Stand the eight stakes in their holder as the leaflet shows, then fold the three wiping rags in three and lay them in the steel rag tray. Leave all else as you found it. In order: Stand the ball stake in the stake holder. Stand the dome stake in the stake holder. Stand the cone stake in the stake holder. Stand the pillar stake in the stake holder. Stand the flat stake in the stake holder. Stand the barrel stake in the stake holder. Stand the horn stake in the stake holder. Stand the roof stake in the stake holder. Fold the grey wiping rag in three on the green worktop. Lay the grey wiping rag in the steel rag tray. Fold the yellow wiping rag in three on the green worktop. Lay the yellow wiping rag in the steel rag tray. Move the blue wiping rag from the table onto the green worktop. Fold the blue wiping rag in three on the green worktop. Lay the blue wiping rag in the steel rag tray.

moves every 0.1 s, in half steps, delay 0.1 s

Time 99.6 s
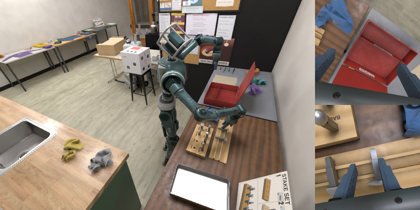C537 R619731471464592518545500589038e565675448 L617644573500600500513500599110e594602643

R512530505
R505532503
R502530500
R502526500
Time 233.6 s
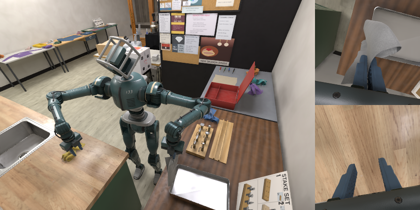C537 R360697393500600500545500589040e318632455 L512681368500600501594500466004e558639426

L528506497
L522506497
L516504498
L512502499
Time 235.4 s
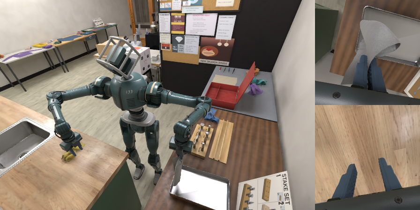C537 R360697393500600500545500589040e318632455 L521680367500600500594500467004e560639430

hold
L500500500
L500510500
L498520500
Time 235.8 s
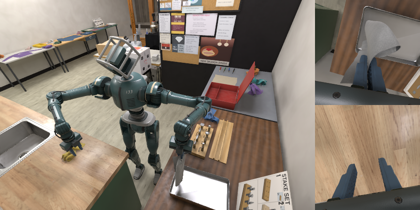C537 R360697393500600500545500589040e318632455 L521679367500600500594500467004e560639430

L496528501
L497532503
L497534503
L496534501
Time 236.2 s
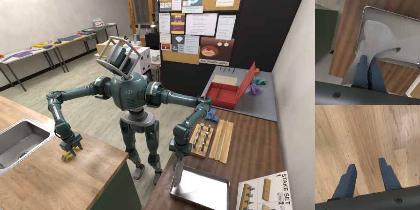C537 R360697393500600500545500589040e318632455 L520686368500600500594500467004e560640430

L496526501
L498518500
L498510500
hold
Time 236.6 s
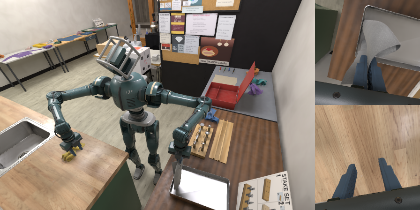C537 R360697393500600500545500589040e318632455 L519690368500600500594500466004e561640430

hold
hold
hold
hold
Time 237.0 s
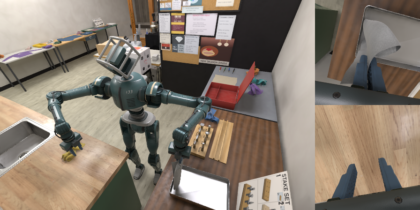C537 R360697393500600500545500589040e318632455 L519691368500600500594500466004e561640430

hold
hold
hold
hold
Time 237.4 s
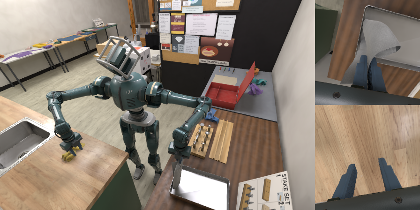C537 R360697393500600500545500589040e318632455 L519691368500600500594500467004e561640430

hold
hold
hold
hold
hold
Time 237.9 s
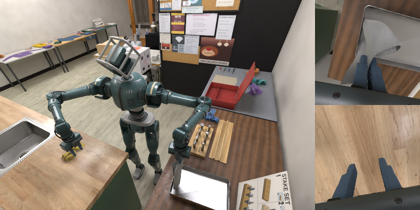C537 R360697393500600500545500589040e318632455 L519691368500600500594500467004e561640430

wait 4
L506506499
L513512495
L519520493
L524526490
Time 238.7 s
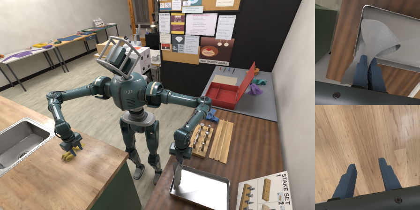C537 R360697393500600500545500589040e318632455 L522693367500600500594500466004e561641431

L532532488
L536536487
L540540486
L541540484
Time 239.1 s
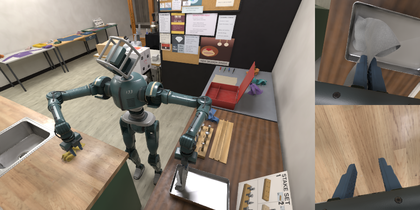C537 R360697393500600500545500589040e318632455 L528700364500600500594500466004e561641432

L541540484
L540542486
L539542484
L539542484
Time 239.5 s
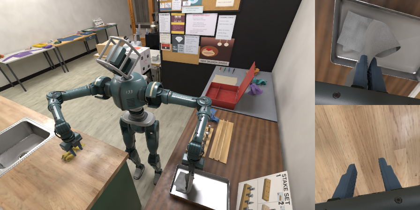C537 R360697393500600500545500589040e318632455 L538709361500600500594500466004e561642432

L539542484499500502500
L539540484
L542542486500500502500
L540542486
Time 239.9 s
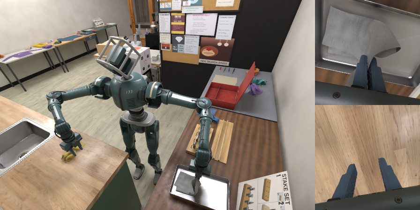C537 R360697393500600500545500589040e318632455 L547719358498600500594502466004e560643430

L539542484500500502500
L539540484500498502500e488506476
L539540484501498504500e483508473
L539538484501500504500e481510472
